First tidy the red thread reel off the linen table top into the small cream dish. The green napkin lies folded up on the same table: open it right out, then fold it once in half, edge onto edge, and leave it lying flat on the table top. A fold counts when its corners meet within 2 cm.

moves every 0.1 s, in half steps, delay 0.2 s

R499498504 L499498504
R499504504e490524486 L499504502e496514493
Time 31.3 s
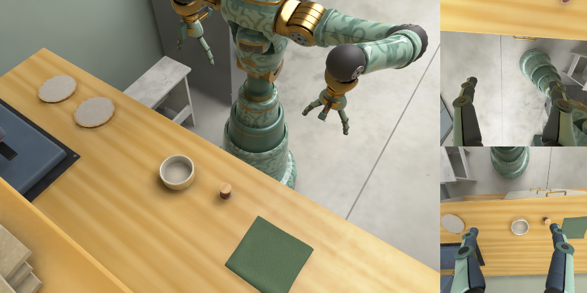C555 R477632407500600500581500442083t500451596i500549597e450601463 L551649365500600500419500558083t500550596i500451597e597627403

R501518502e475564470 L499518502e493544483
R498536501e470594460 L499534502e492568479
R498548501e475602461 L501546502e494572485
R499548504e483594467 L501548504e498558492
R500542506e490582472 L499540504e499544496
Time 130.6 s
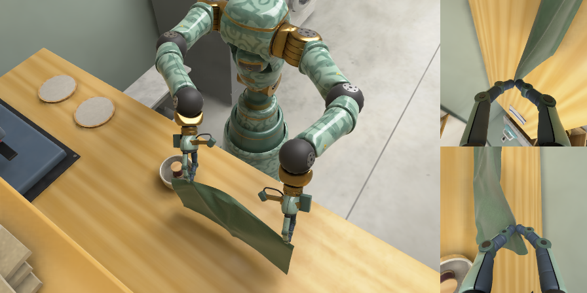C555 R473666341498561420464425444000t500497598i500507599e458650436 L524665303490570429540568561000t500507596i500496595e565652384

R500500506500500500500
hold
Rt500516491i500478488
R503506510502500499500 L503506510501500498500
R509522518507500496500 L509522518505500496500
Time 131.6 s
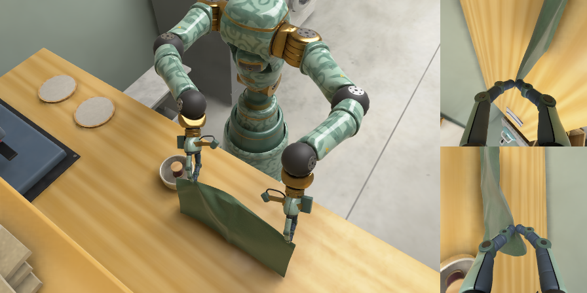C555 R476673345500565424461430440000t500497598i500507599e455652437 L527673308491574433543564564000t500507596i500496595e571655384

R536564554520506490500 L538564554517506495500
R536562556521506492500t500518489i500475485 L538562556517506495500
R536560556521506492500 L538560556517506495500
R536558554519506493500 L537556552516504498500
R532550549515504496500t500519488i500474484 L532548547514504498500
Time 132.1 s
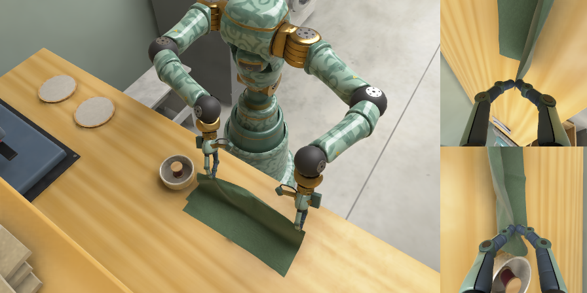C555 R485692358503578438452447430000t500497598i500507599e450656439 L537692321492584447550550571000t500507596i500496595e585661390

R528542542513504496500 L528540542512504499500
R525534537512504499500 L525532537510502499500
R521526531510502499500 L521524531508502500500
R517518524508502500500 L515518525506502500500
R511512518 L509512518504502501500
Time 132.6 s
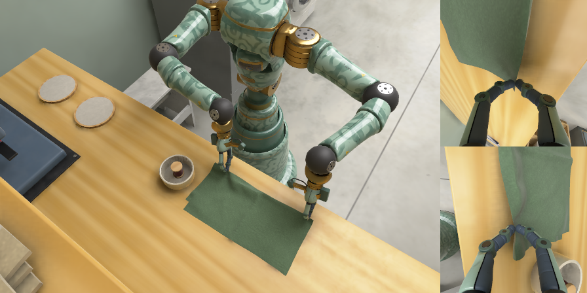C555 R494705370503587450447459426000t500497598i500507599e450661438 L546705333492590458553540575000t500507596i500496595e594665396

R505506509502500499500
R499500504 L501498504
hold
hold
hold
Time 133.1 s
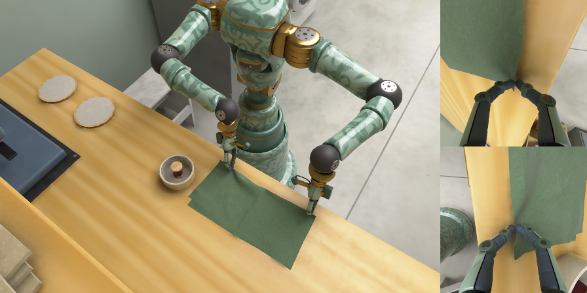C555 R496708374503589454446463424000t500497598i500507599e450662438 L548708336491592461554537575000t500507596i500496595e597665398

hold
R500498500
R499498498
hold
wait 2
Rt500513491i500480488
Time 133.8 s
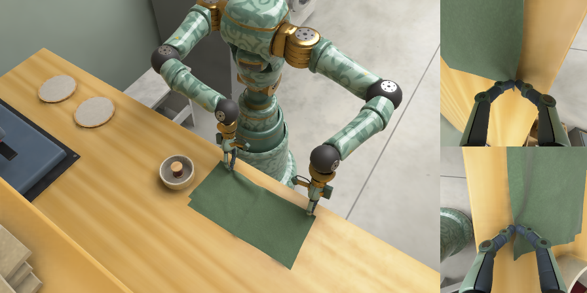C555 R496708373503589454446463424000t500497598i500507599e451663438 L548708336491592461554537575000t500507596i500496595e597665398

Rt500499496i500495495
Rt500487498i500509498
Rt500485499i500513499
Rt500486500
Rt500494500
Ri500503500
hold
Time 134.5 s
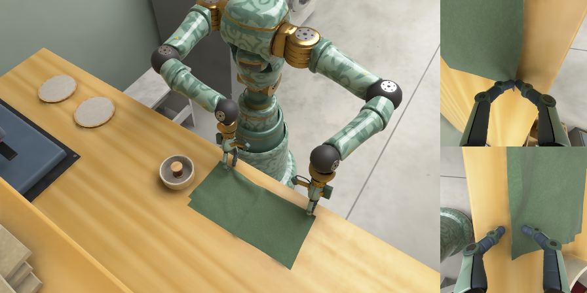C555 R496708373503589454446463424022t500483596i500516597e451663438 L548708336491592461554537575000t500507596i500496595e597665398

R503494510e502490499
R506488515t500498501
R503474512t500499500
R495460504
R481466491512502497500t500501500
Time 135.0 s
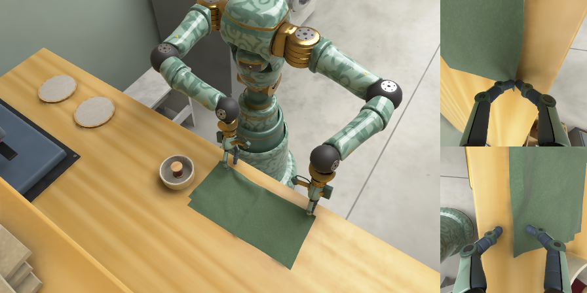C555 R497707374503589454446463424027t500481596i500519597e451661438 L548708336491592461554537575000t500507596i500496595e597665398

R469480479525502493500
R463496471534502488500
R460504469540502487500
R466508476538502487500
R476506482528502490500
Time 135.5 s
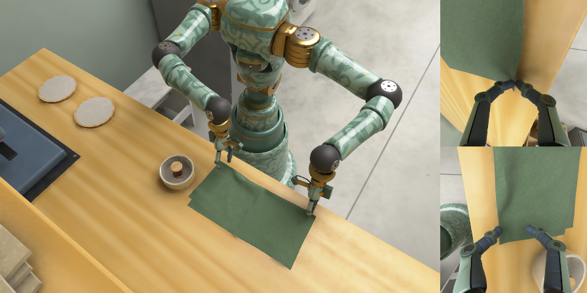C555 R491701370507595468444478420027t500481596i500519597e453659437 L548708336491592461554537575000t500507596i500496595e597665398

R485504492517500493500
hold
hold
R497498505
hold
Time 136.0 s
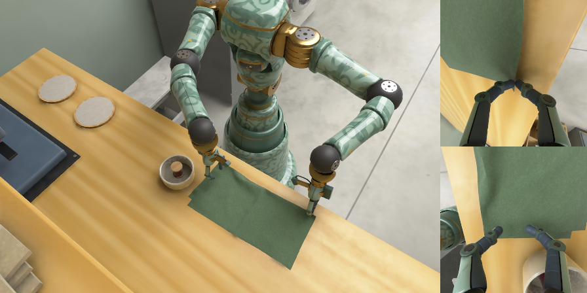C555 R486703366515598490443501418027t500481596i500519597e465662432 L548708336491592461554537575000t500507596i500496595e597665398

R499504504
R499514504
R497520505
R497524503
R497518505
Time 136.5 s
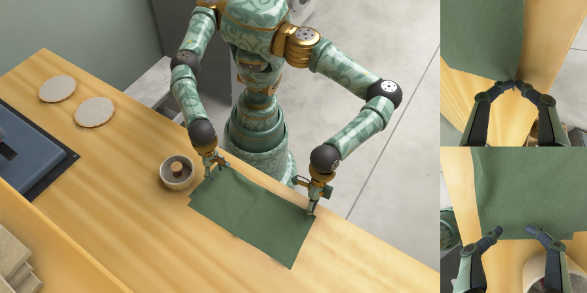C555 R486705366515598490442500418027t500481596i500519597e465663432 L548708336491592461554537575000t500507596i500496595e597665398

hold
R499500504
hold
hold
hold
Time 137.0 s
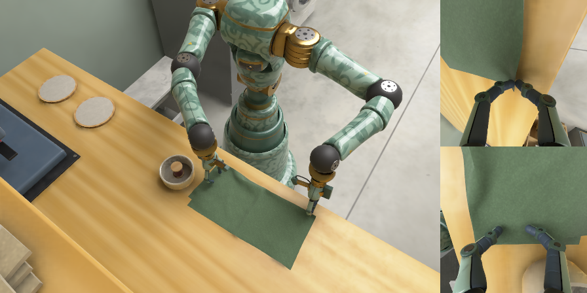C555 R485709365514598490442500418027t500481596i500519597e465665432 L548708336491592461554537575000t500507596i500496595e597665398

R500498506
hold
R500504506
R502506506
hold
R499498504t500501500i500499500
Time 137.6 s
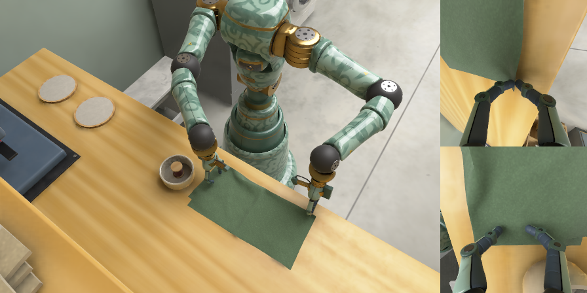C555 R485709365515598490442500418027t500481596i500519597e465666432 L548708336491592461554537575000t500507596i500496595e597665398

R499498504t500506498i500492498
R499500504t500512496i500484495
R500502506t500515495i500480492
R500502506t500508498i500488496
R499502504t500494503i500508504
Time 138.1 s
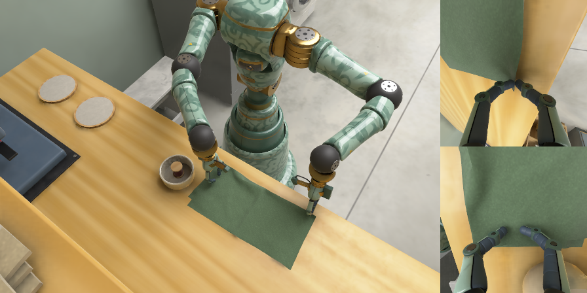C555 R486710365515598490442500418008t500490594i500509594e466666432 L548708336491592461554537575000t500507596i500496595e597665398

R499502504t500493503i500508505
Rt500494503i500508504
R500502506t500499503i500500503
hold
Rt500501502i500499502
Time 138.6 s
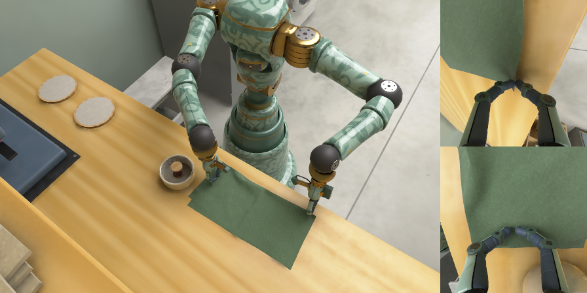C555 R485710365515598490442500418003t500492594i500507594e466666432 L548708336491592461554537575000t500507596i500496595e597665398

Rt500502501i500497501
R499504504t500503501i500497501
R499502504t500503501i500497501
Rt500504500i500496500
R501502504t500505500i500495500
Rt500501500i500494500
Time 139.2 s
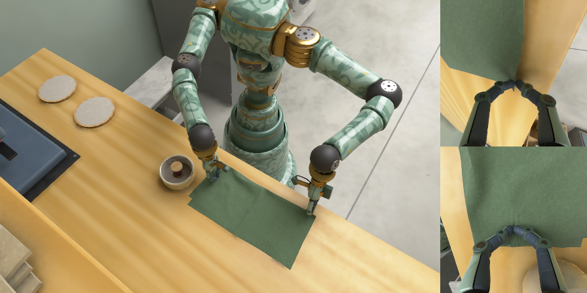C555 R485710365515598490442500418000t500495597i500505597e466666432 L548708336491592461554537575000t500507596i500496595e597665398

Ri500493499
Rt500505497i500493496
R500502506t500512494i500486491
R500502506t500516491i500480486
Rt500516491
R499502504
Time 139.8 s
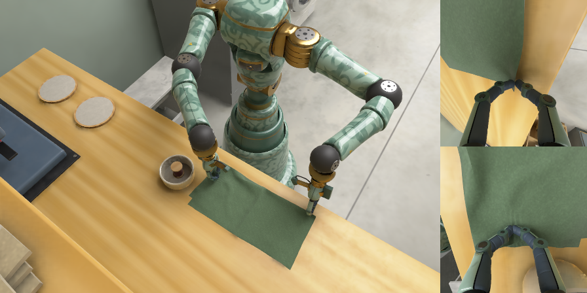C555 R486710365514598490442500418000t500496597i500502597e466666432 L548708336491592461554537575000t500507596i500496595e597665398

R499504504
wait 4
R499492504
R499488504500502500500
R492482502498506499500t500505497i500490494
R485480498495512495500t500485501i500512500
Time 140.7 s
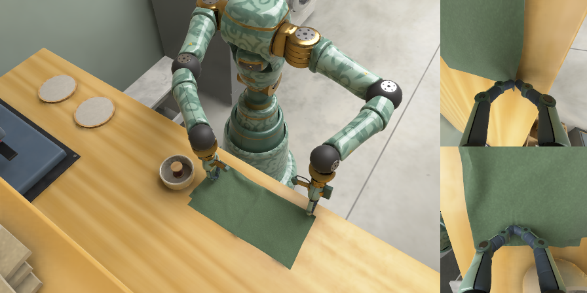C555 R485709365514598490442500418000t500497596i500502597e466666432 L548708336491592461554537575000t500507596i500496595e597665398

R475486490492518492500t500475501i500528500
R465496485489526491500t500473500i500529500
R460500484489530489500
R463500485490528488500
R475504492494516493500
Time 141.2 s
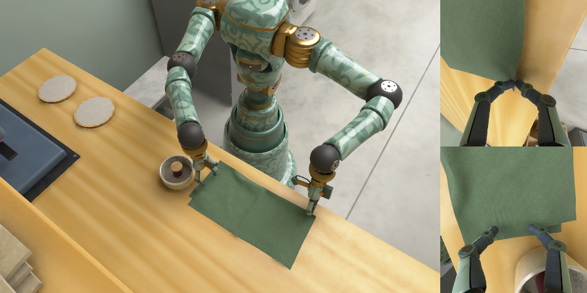C555 R479706362518596481430499429042t500472597i500526598e463665433 L548708336491592461554537575000t500507596i500496595e597665398

R492508500498506499500
hold
hold
hold
hold
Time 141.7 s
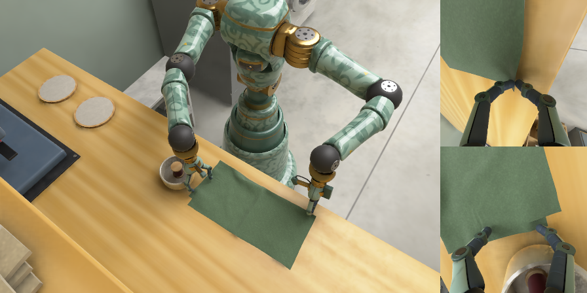C555 R475708359520595476422500437054t500467597i500532597e461667433 L548708336491592461554537575000t500507596i500496595e597665398

hold
R500498508
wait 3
R500504506
R502512506498500499500
R502514506
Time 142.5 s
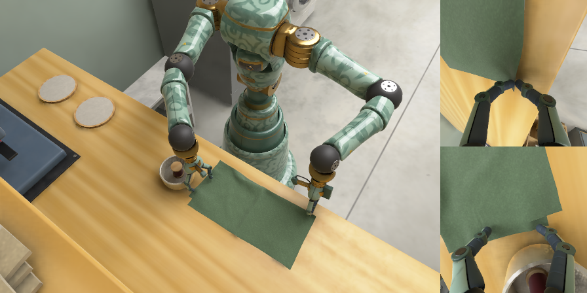C555 R475708360520595476422500437054t500467597i500532597e461667434 L548708336491592461554537575000t500507596i500496595e597665398

R500504506
Rt500498500i500502500
R500498506500496500500t500497500
R503500510t500495499i500504500
R503500510500496500500t500495499
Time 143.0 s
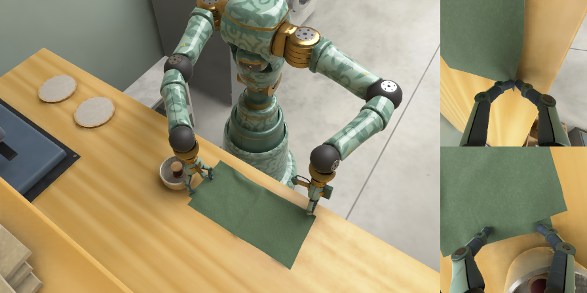C555 R475710360520595475423500437055t500467597i500533597e460668434 L548708336491592461554537575000t500507596i500496595e597665398

R503500510500494500500t500493499i500505500
R503500510500494500500t500496500
R503500510500496500500i500506500
R502500508500496500500i500506500
R502500508t500498501i500507500
